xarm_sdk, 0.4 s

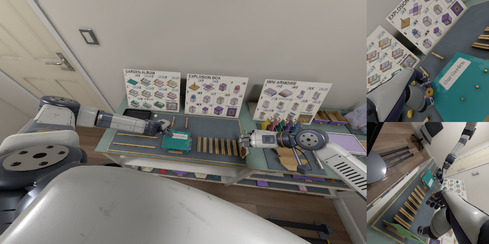R 468 -189 222, 35 7 -93, -25 97 -2, 60, tips 15 9 125, 21 84 125, 4 84 125, -12 85 122, -27 87 109. L 462 276 67, 0 1 -100, -100 4 0, 18, tips 15 -30 124, 23 -63 125, 6 -63 125, -10 -41 58, -21 -40 53. Base. Head 21 55. Camera 117 26 770, 54 20 -82, 36 -93 0
right.set_servo_cartesian([468.2, -188.6, 221.9, -178.5, 20.9, -164.9])
right.set_gripper_position(530)
right.move_thumb(15.1, 9.3, 124.6)
right.move_index(20.9, 83.9, 125.5)
right.move_middle(3.9, 84.3, 125.5)
right.move_ring(-12.5, 85.1, 121.9)
right.move_little(-27.4, 86.8, 109.4)
left.set_servo_cartesian([462.2, 276.1, 67.1, 179.8, 0.5, -92.3])
left.set_gripper_position(162)
left.move_thumb(14.6, -30.1, 123.8)
left.move_index(23.3, -63.4, 124.7)
left.move_middle(5.6, -63.5, 124.7)
left.move_ring(-9.7, -40.6, 58.0)
left.move_little(-21.4, -40.2, 52.5)
base.move(0.0, 0.0, 0.0)
head.move(20.9, 54.9)

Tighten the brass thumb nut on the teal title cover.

right.set_servo_cartesian([468.4, -188.6, 222.2, -178.5, 20.9, -164.8])
right.set_gripper_position(525)
right.move_thumb(15.2, 9.4, 124.6)
right.move_index(20.9, 84.2, 125.5)
right.move_middle(3.9, 84.5, 125.5)
right.move_ring(-12.4, 85.4, 121.8)
right.move_little(-27.0, 86.9, 109.3)
left.set_servo_cartesian([463.0, 273.9, 66.6, 179.9, -0.1, -134.8])
left.set_gripper_position(29)
left.move_thumb(16.6, -45.2, 119.3)
left.move_index(22.4, -56.9, 123.0)
left.move_middle(6.4, -56.9, 122.4)
left.move_ring(-9.7, -41.4, 56.8)
left.move_little(-21.4, -41.4, 51.3)
base.move(-0.1, 0.0, 0.0)
head.move(20.8, 54.9)
